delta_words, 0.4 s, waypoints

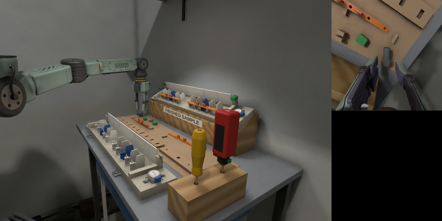R -141 279 1124, 0 100 0, -89 0 45, 36. Base. Camera 339, 0 26 97, 100 -1 0

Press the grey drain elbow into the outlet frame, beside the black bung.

R down 34 near 1 cw 1 B500500500
